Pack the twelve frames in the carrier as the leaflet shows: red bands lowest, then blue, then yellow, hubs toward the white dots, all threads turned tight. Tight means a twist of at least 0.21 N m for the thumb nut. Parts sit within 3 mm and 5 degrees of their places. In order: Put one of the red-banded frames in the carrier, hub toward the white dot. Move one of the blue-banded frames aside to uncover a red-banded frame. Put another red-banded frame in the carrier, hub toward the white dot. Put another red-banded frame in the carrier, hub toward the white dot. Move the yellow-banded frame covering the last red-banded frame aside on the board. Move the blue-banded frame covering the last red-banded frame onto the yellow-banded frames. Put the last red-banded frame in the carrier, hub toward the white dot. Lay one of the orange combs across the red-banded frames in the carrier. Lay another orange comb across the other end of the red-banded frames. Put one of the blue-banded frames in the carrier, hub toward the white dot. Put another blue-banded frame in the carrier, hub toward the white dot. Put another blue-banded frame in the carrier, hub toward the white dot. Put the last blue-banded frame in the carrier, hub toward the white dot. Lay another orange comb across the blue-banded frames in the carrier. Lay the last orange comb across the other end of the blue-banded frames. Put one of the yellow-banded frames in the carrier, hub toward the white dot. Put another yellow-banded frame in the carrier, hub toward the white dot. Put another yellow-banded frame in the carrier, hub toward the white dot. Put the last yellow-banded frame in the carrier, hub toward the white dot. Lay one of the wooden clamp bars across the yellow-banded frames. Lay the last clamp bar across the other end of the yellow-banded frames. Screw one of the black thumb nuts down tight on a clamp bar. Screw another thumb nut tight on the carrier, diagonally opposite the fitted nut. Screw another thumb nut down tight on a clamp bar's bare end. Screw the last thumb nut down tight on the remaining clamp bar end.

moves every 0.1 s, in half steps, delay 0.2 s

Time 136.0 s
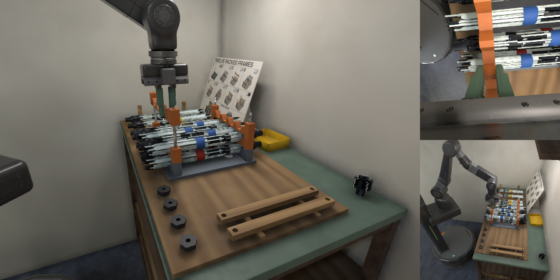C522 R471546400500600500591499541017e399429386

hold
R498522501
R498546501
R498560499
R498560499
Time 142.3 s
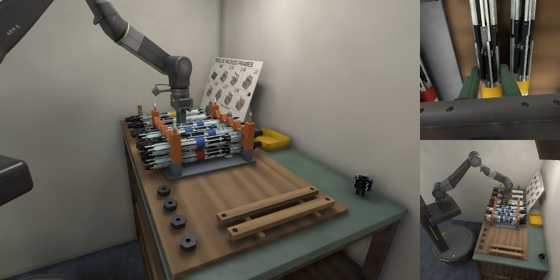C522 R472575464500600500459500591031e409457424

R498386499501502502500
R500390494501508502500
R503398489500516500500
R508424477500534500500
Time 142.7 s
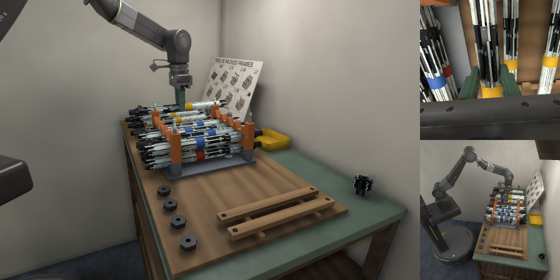C522 R472552464500600500460500592031e403446418

R513452463500556500500
R520478451500574500500
R523492444500584500500
R526498440500590500500
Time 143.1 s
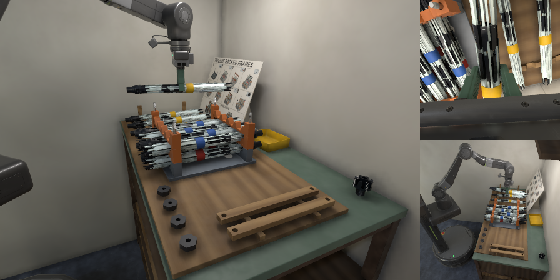C522 R475537458500600501492499600031e402442412

R526498440498592501500
R524498440498590501500
R524498442499590498500
R524498442499592498500
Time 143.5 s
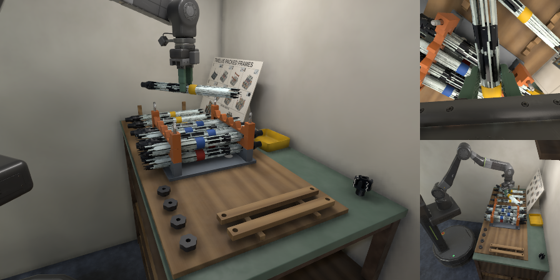C522 R481537445500600500557500582031e405440406

R524498442500592500500
R524498440500590500500
R524498440500590500500
R524498442500592500500
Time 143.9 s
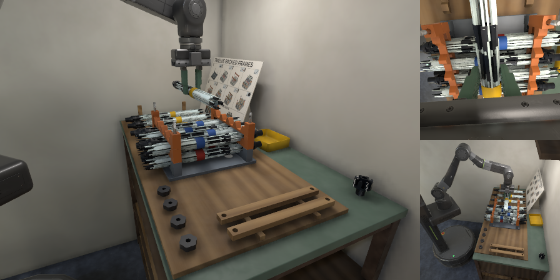C522 R486537432500600500596500527031e408440401

R526498441500592500500
R526498441500590500500
R524498442500590500500
R521508447500584500500
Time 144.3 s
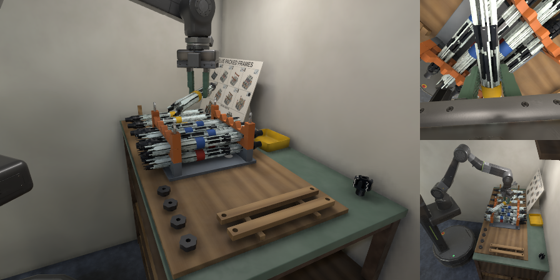C522 R492537419500600500591500458031e411440395

R520522451500574500500
R516542465500556500500
R508556477500536500500
R501550489500516500500
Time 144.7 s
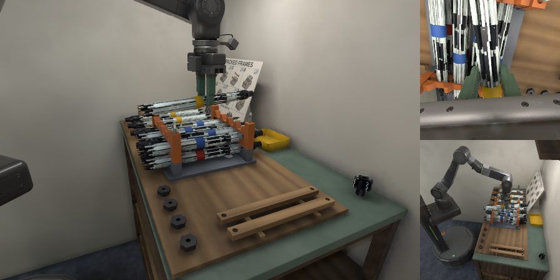C522 R498541408500600500551500414031e416443391

R497530497
R496512499
R498502499
hold
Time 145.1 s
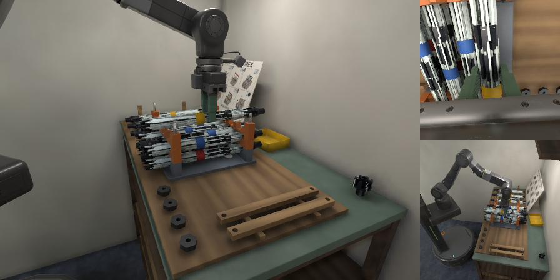C522 R498551406500600500542501409031e419446392

hold
R498508499500502500500
R498520499
R498526501
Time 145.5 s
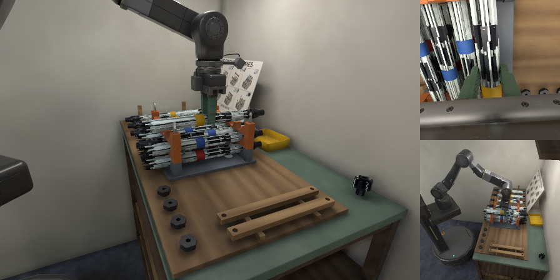C522 R498552406500600500541500409031e420446392

R498526501
R498518499
R498508499
hold
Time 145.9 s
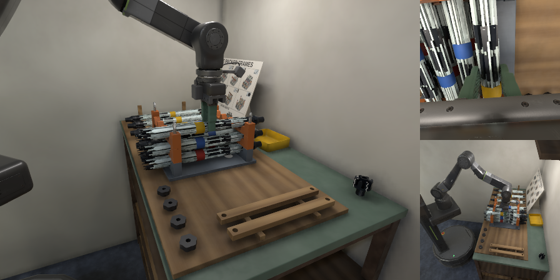C522 R499558406499600500541500409031e422448393

hold
hold
hold
R498498499500500500510
R498498499500500500506
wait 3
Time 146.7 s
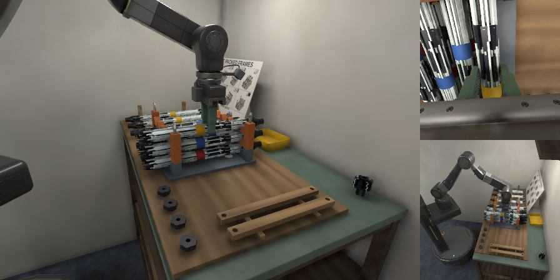C522 R498558406499600500541500409031e422449393

hold
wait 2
R498482499
R498464499
R498446499
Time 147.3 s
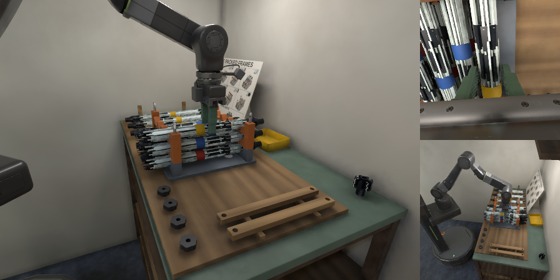C522 R498558406499600500541500409037e421448393

R495440503
R489454520
R480478540
R466494569
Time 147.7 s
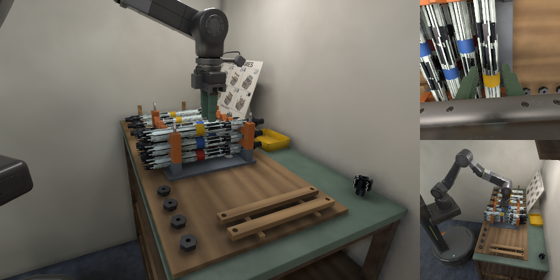C522 R498547407500600500541500409037e417444392

R454498593
R446502609
R444508616
R442522619
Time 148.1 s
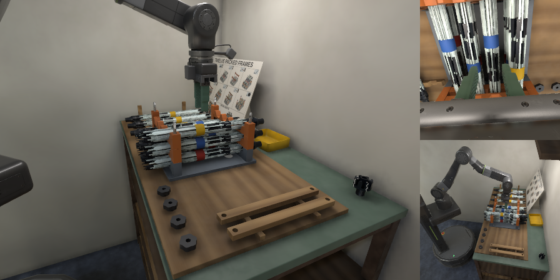C522 R490545424500600500541500409037e412443401

R442532619
R442544619
R444556616
R449560604
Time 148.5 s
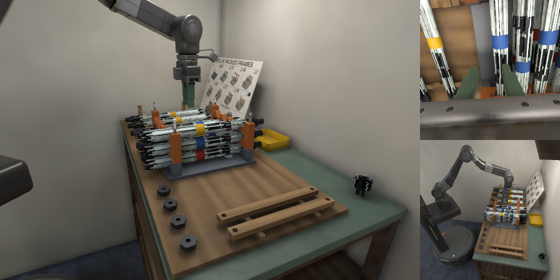C522 R478551450500600500541500409037e407447415

R457560588501500498500
R470550560
R481538532
R493524512
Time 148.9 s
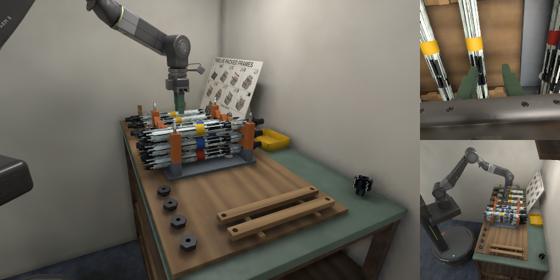C522 R468565472500600500541500409037e405456427

R497514503
R498506499
hold
hold
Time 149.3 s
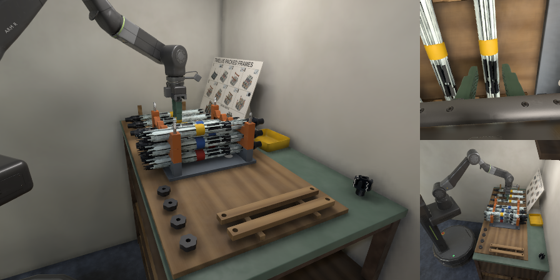C522 R467570474500600500541500409037e405458429

R498508501
R498520499498500501500
R498532499
R498534501
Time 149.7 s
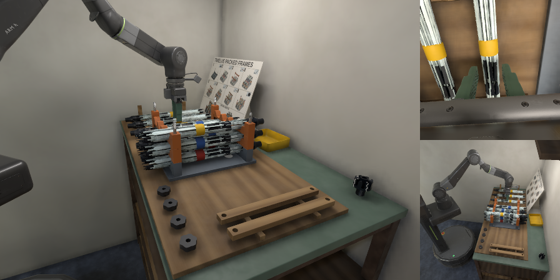C522 R467572474500600500541500409037e406459430

R498532499
R498524499
R498514499
R498506499
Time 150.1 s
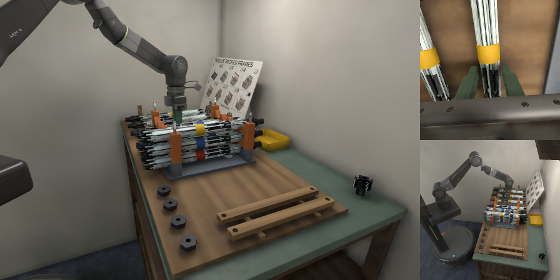C522 R467579475500600499541499409037e408463432

hold
hold
R499498498502500499463
hold
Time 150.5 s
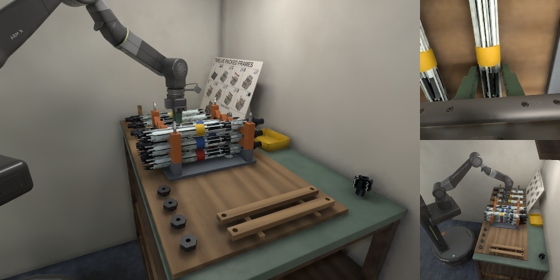C522 R467580474500600499541499409037e408464432

R498498501500500500500
hold
hold
R498498499
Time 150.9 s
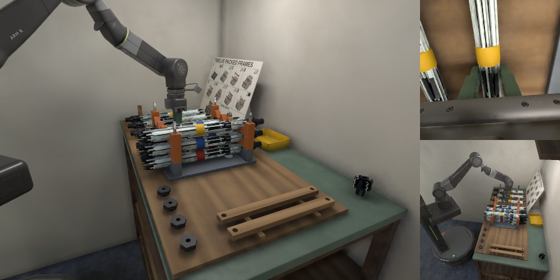C522 R467580474500600500541500409031e408464432

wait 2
R498482499
R498462499
R498430499
R499404496
R505388486
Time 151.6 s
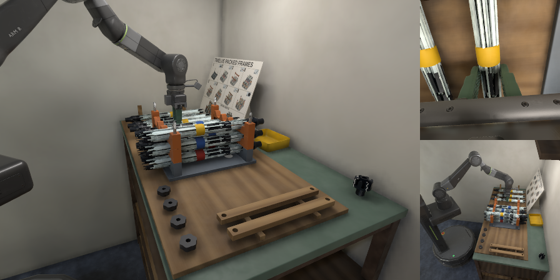C522 R467573474500600500541500409031e406459430

R511386470
R524386442
R537392414
R546416393
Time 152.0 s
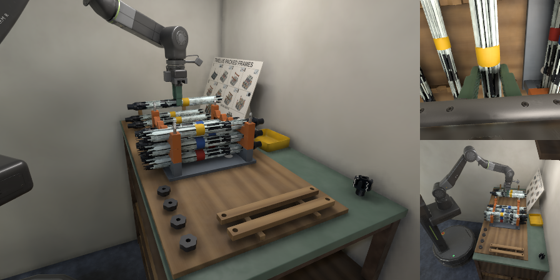C522 R470548468500600500541500409031e402447420

R550444383
R553470379
R553490379
R551510385
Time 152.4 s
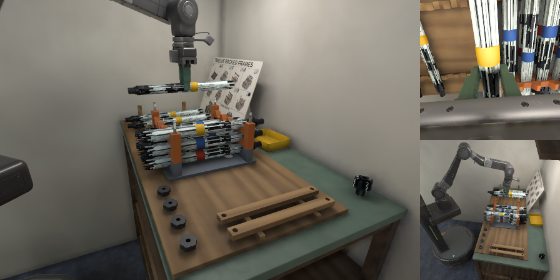C522 R481535443500600500541500409031e404440406

R545526395
R534550417
R524566442
R511558470
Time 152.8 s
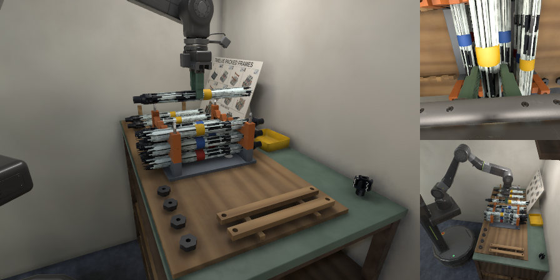C522 R491541421500600500541500409031e412441397

R501538489
R497516497
hold
hold
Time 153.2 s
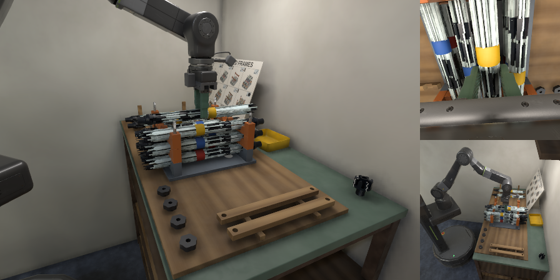C522 R493551417500600500541500409031e416444397

hold
R498508501
R498520501
R498526501
R498524501
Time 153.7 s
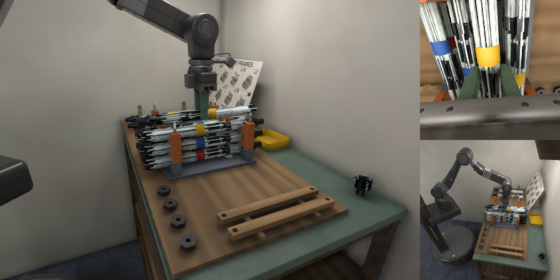C522 R493552417500600500541500409031e417446397

R498518499
R498510499
hold
hold
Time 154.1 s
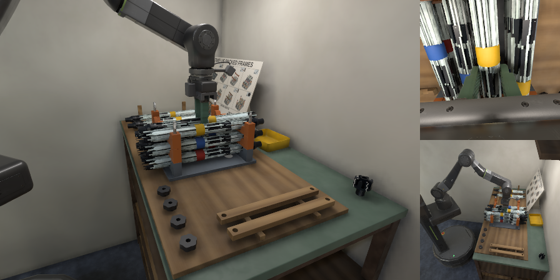C522 R493558417500600500541500409031e418447398

hold
hold
R498498499500500500510
R498498499500500500506
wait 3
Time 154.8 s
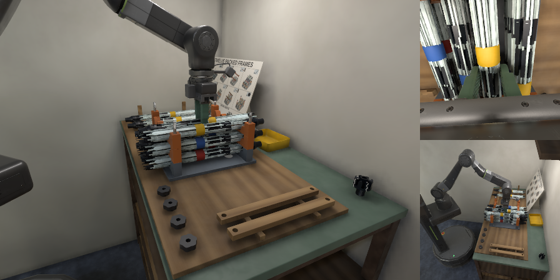C522 R493558417500600500541500409039e418447398

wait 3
R498482499
R498464499
R496446499
R495438503499496498500
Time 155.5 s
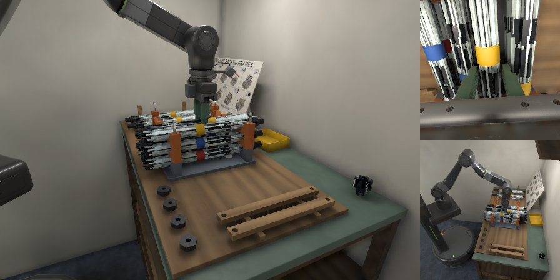C522 R493556417500600500541500409037e417446398

R491454515499482498500
R483480531500462500500
R473494555501436502500
R464498576500414500500
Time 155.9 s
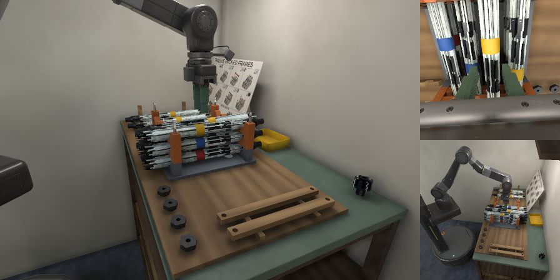C522 R492546419501600500550499413037e413442398

R457498588500400500500
R454498593500394500500
R455498595502390499500
R453498595502390499500
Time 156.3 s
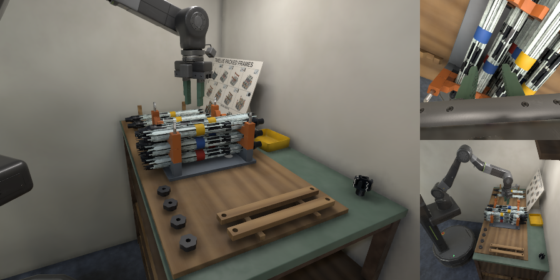C522 R484545436500600500593500463037e408443406

R455498595500390500500
R455498595500390500500
R455498595500390500500
R455500595500390500500
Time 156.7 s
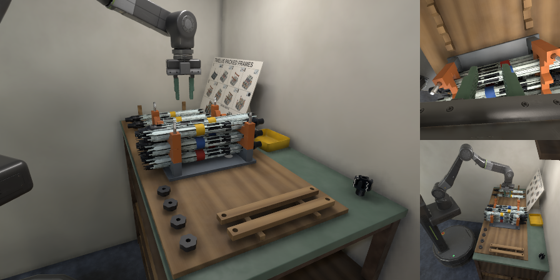C522 R475545457500600500590500544037e403445416

R455504595502390499500
R454514593502390499500
R457538588500396500500
R461566580500406500500
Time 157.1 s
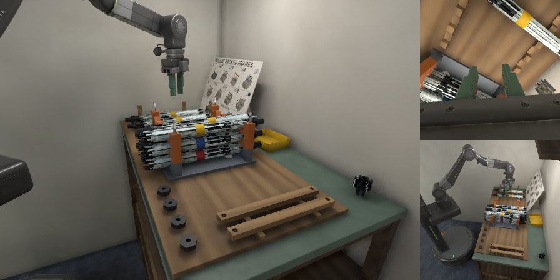C522 R465546478500600500527500596037e399450426

R471586561502428499500
R480588540502452499500
R488568518502476499500
R495542505502492499500
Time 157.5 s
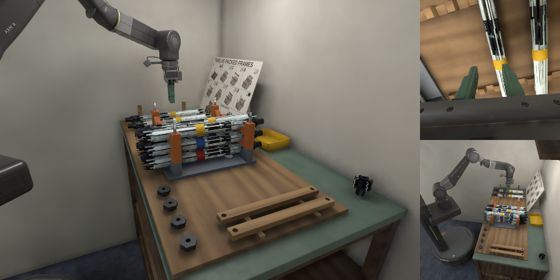C522 R458562494500600500465500594037e399462438

R498516499
R499504498
R499498498
hold
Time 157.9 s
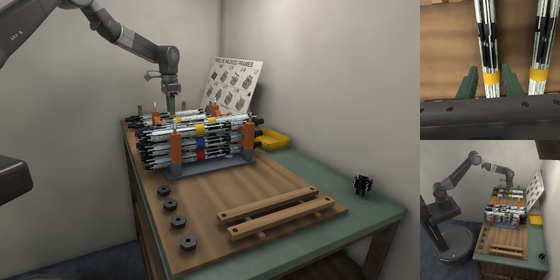C522 R457570496500600500459500591037e399465439

R498498499500500500500
R500508500
R500520500
R499530498
R498536499
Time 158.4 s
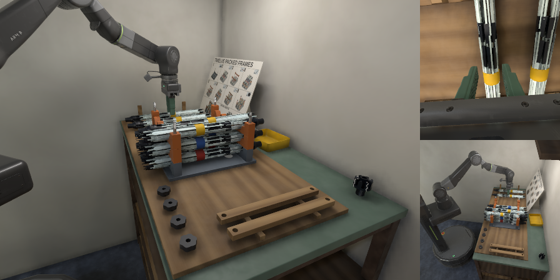C522 R457571496500600500459500591037e400466440

R498532499
R498524499500500500500
R498514499
R500506500
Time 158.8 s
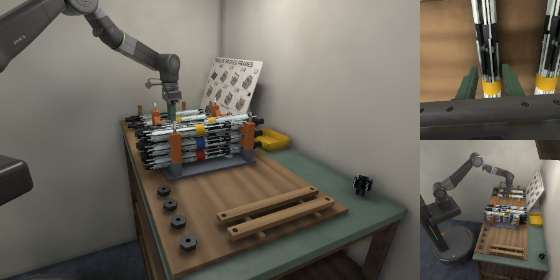C522 R457579496500600500459500591037e401470442

hold
hold
R498498499500500500463
hold
